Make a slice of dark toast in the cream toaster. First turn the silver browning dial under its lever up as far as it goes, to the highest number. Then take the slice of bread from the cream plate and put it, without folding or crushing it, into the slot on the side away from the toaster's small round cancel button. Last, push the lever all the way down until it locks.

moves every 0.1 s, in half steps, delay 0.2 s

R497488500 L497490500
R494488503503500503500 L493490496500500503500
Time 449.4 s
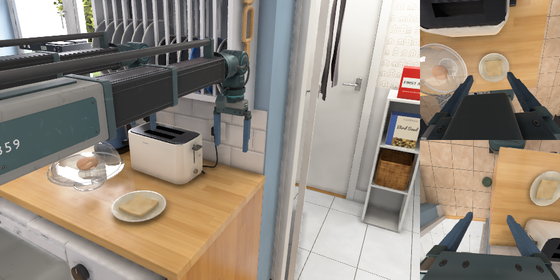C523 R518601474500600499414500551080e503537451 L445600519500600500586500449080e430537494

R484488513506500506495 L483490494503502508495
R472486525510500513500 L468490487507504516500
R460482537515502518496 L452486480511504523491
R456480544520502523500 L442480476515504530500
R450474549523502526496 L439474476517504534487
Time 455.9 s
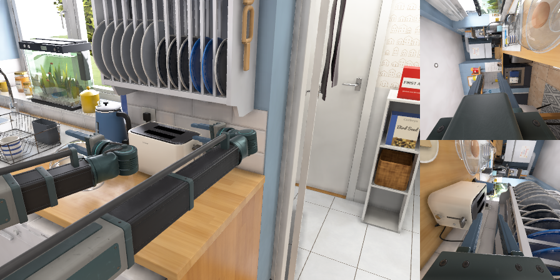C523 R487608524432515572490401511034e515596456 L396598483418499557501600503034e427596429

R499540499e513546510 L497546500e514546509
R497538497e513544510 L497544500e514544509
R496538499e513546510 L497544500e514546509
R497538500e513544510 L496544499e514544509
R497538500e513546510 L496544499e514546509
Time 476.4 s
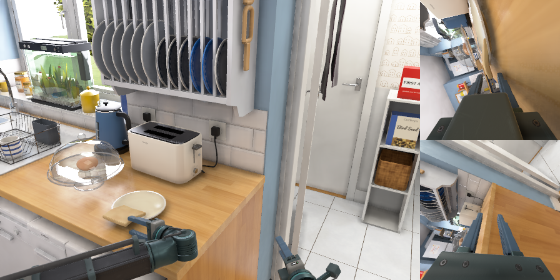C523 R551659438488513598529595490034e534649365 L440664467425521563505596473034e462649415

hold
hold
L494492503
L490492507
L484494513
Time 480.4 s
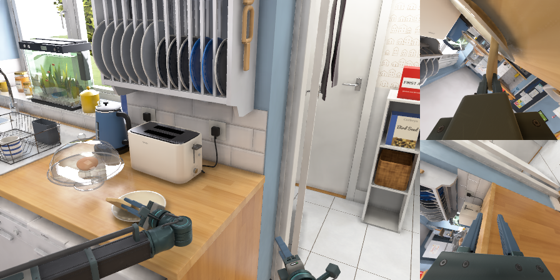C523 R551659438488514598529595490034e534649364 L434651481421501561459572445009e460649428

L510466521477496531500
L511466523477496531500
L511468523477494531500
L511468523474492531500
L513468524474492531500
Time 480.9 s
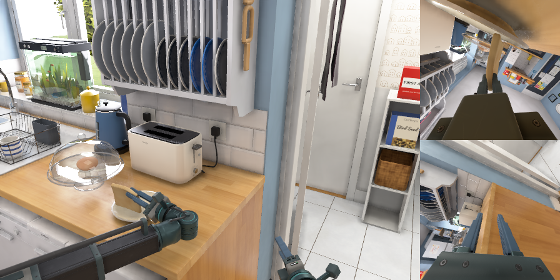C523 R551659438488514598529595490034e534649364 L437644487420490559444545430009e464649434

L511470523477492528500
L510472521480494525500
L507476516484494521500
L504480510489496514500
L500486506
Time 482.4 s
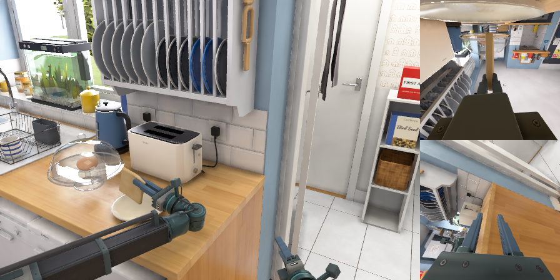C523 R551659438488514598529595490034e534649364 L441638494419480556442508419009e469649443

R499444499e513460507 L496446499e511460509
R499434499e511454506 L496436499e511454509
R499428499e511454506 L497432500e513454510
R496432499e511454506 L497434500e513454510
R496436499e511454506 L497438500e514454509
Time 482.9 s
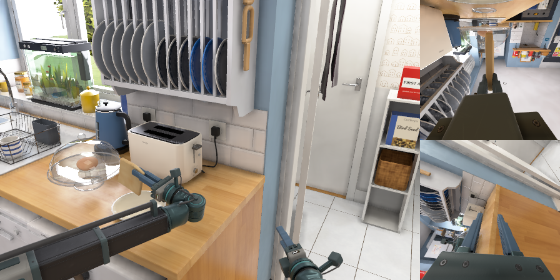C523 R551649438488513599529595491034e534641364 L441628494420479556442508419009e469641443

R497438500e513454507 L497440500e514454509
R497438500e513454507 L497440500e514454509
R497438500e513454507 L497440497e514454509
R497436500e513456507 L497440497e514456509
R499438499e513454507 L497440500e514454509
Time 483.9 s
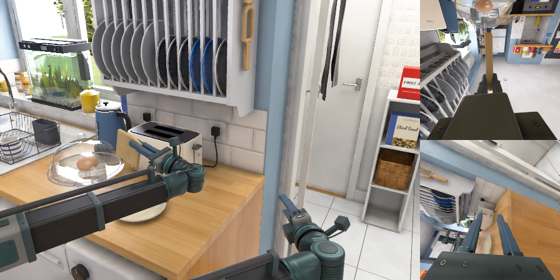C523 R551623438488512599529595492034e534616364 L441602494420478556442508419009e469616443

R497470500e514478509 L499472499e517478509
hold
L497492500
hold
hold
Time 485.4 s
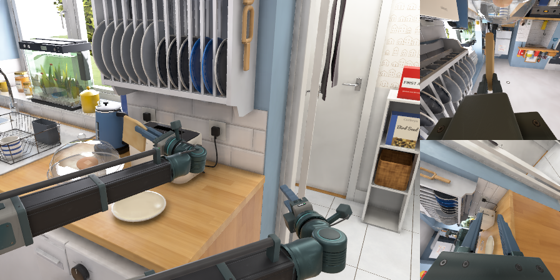C523 R551618438488514598529595490034e534608364 L443597513422481559438515423009e471608456

L497494596507510493500
L497494593506508494500
L502494582504508493500
L507494569504508493500
L512494555503506494500
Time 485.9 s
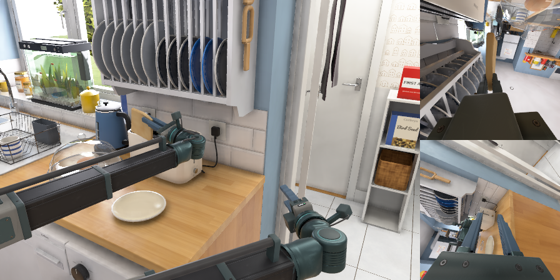C523 R551618438488514598529595490034e534608364 L444598539425482563434523428009e471608478

L515494547503506494500
L517494545503506494500
L517494545503504494500
L517494545503504494500
L515492541503504494500
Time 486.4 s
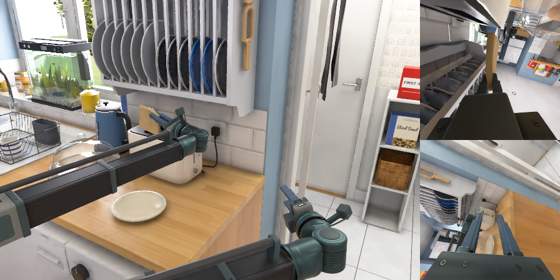C523 R551618438488514598529595490034e534608364 L449600553427484567432528432009e474608490

L510490530503504497500
L506490520501502499500
hold
hold
hold
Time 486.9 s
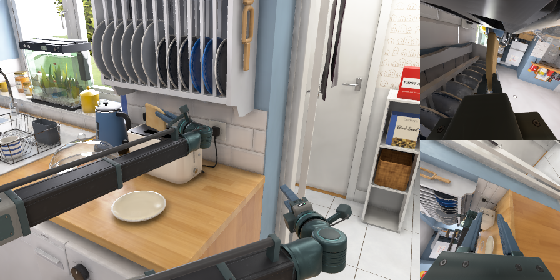C523 R551618438488514598529595490034e534608364 L452600562428485568431532435009e478608498

hold
hold
hold
L497492503499502499500
L499498507496502499500
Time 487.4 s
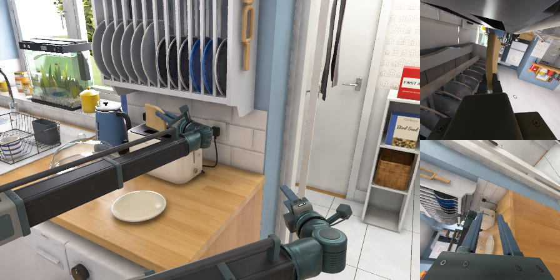C523 R551618438488514598529595490034e534608364 L452600562428485568431532435009e478608498

L497504508490502499500
L496512510487502499500
L493518510486502494500
L493522507484502493500
L493522504484502493500
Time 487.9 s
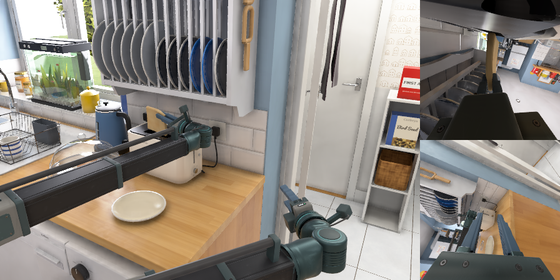C523 R551618438488514598529595490034e534608364 L452604564429492570431528434009e478608499

L493522504484500493500
L493524504483500494500
L494524503483500494500
L494522503483502494500
L494520503484502496500
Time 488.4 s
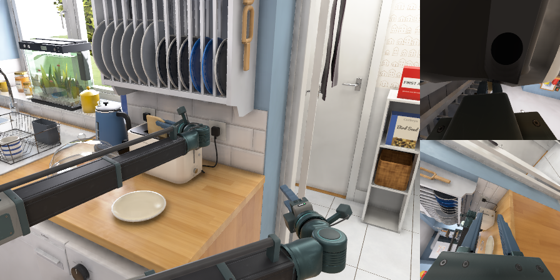C523 R551618438488514598529595490034e534608364 L451613565430506571431522431009e477608500

L494514500487502496500
L496506499492500497500
L497496500496500499500
hold
hold
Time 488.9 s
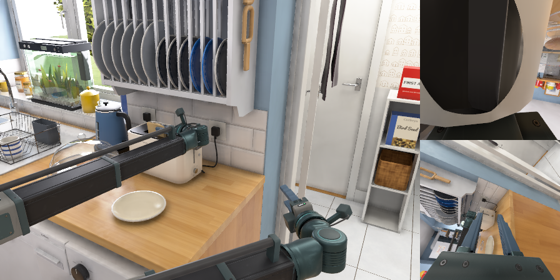C523 R551618438488514598529595490034e534608364 L451619566431516570431516429009e475608501

hold
hold
hold
L496488499500500500527
hold
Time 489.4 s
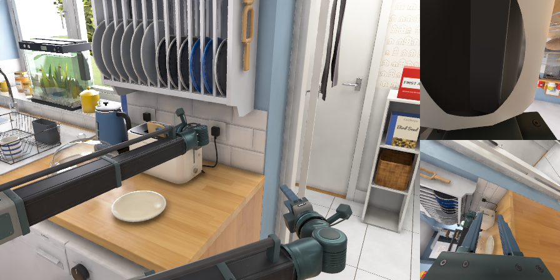C523 R551618438488514598529595490034e534608364 L451619566431516571431516429009e475608501

hold
hold
hold
L499490499
hold
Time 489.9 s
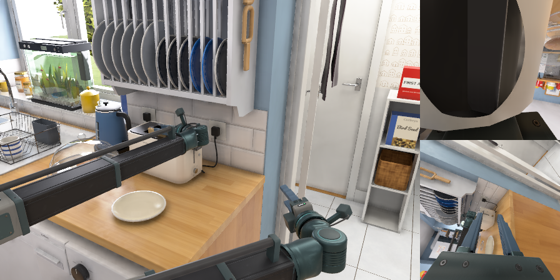C523 R551618438488514598529595490034e534608364 L451619566431516571431516429032e475608501

hold
L497488500
hold
hold
hold
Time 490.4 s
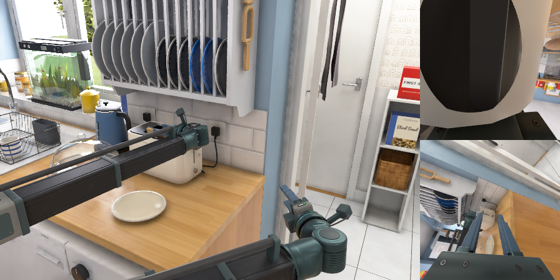C523 R551618438488514598529595490034e534608364 L451619566431516571431516429036e475608501

hold
L507486493500502503500
L520484486499504504500
L538478473499506507500
L551474463499508510495
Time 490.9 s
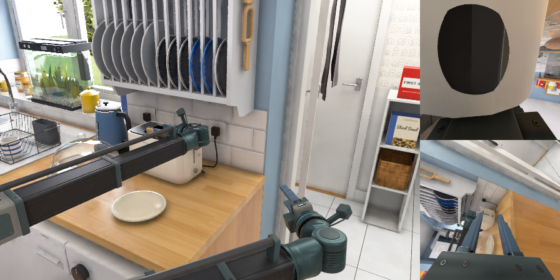C523 R551618438488514598529595490034e534608364 L452619565431515571430515430036e476608500

L565476458497510511500
L572480459494514511482
L581486462493520510500
L584494465491524506478
L581506473490526501500
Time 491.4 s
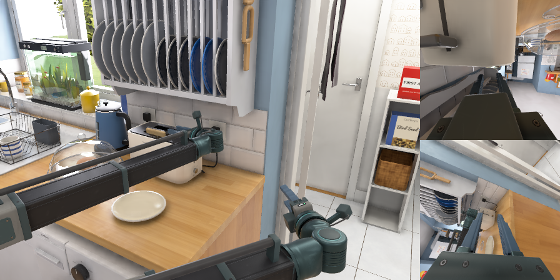C523 R551618438488514598529595490034e534608364 L469617556438511577423506437023e486608489

L572516482486528497500
L552528493483526494500
L534534500480520491500
L518528504483512491500
L507516504487506493503
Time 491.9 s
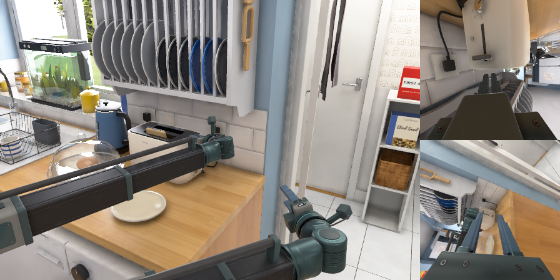C523 R551618438488514598529595490034e534608364 L487623550457522587410500456006e493608478

L499504501493504496503
L497494500497502497503
L496490499500500500503
L497488500
hold
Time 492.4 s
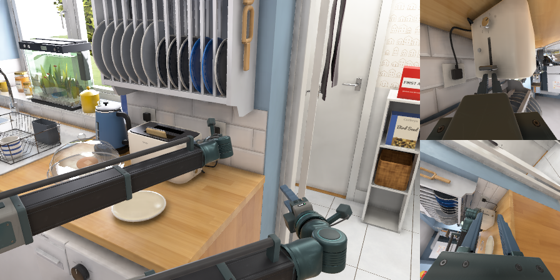C523 R551618438488514598529595490034e534608364 L489628551462530587408500460008e492608478

hold
hold
L496488499500500500503
L496488499500500500503
L497488500501500499495
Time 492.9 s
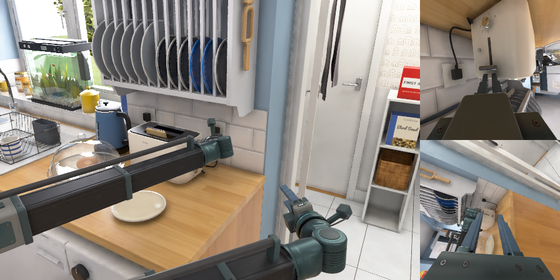C523 R551618438488514598529595490034e534608364 L489628551462530587408500460011e492608478

hold
L497488500500500500500
hold
L497492500499500499500
L497496500496500499500
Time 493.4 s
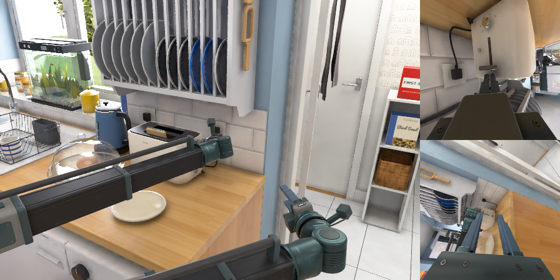C523 R551618438488514598529595490034e534608364 L489628551462530587408500460001e492608478

L497504500493500496500
L497514500489500494500
L497522500484500493500
L497526500484500493500
L497526500483500491500
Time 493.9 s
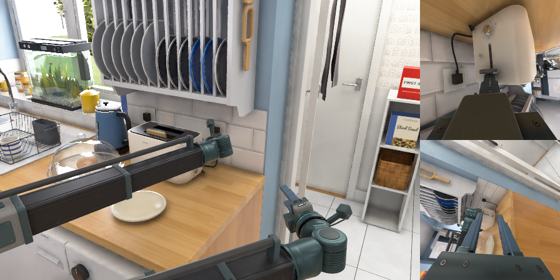C523 R551618438488514598529595490034e534608364 L489632551463537585408500460001e492608479

L497528500482500493500
L497528500482500493500
L499526499483500491500
L499518499486500491500
L497510500489500494500
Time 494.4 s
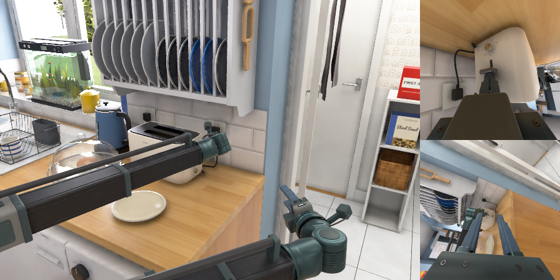C523 R551618438488514598529595490034e534608364 L489642552465552578408500460001e490608483

L497502500
hold
L497492500499500499500
hold
hold
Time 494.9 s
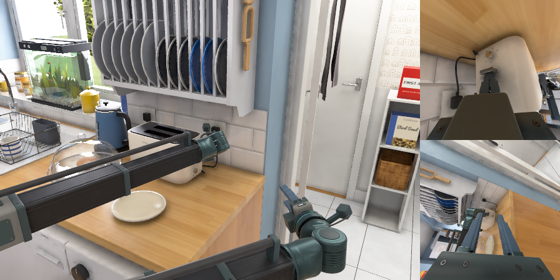C523 R551618438488514598529595490034e534608364 L489646551467558574408500460001e489608486

L500484497503500500500
L501474490508500503511
L504458476516500507500
L506446458520500511539
L507440439523500511500
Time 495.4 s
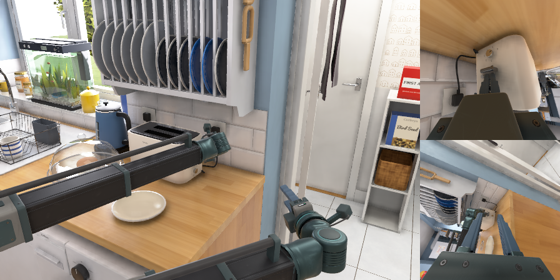C523 R551618438488514598529595490034e534608364 L490644550466555577408500460001e490608484

L503438426524500510540
L502438422523500509539
L499442425520498509536
L499454442516500507500
L499464462510500504500
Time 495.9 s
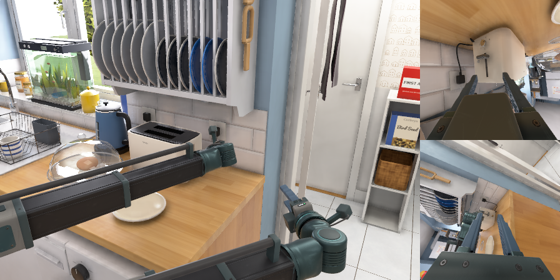C523 R551618438488514598529595490034e534608364 L492632533462536586408500460066e492608465

L496476482507500501500
hold
hold
hold
hold
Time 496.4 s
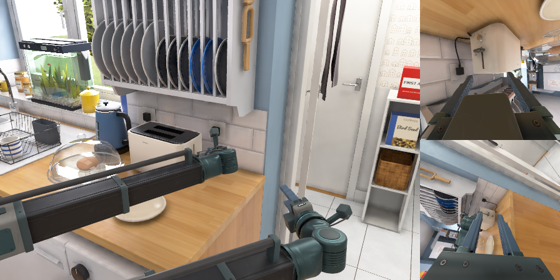C523 R551618438488514598529595490034e534608364 L492627526462529588408500460080e492608455

hold
hold
hold
hold
hold
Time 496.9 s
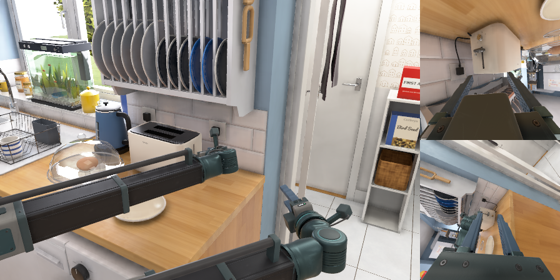C523 R551618438488514598529595490034e534608364 L492627526462529588408500460080e492608455

hold
hold
hold
hold
hold
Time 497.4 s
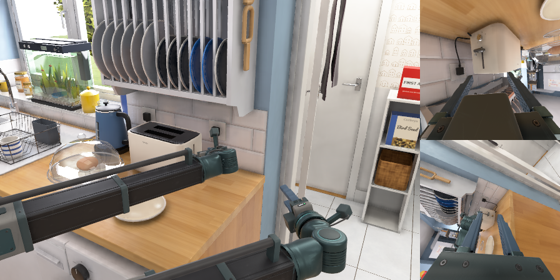C523 R551618438488514598529595490034e534608364 L492627526462529588408500460080e492608455

hold
hold
hold
hold
hold
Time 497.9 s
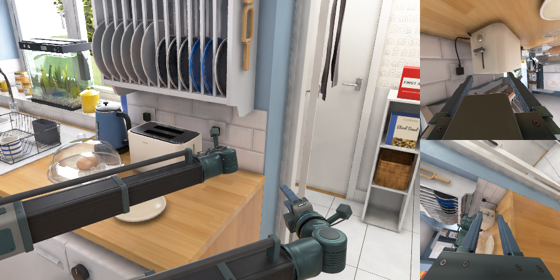C523 R551618438488514598529595490034e534608364 L492627526462529588408500460080e492608455

done
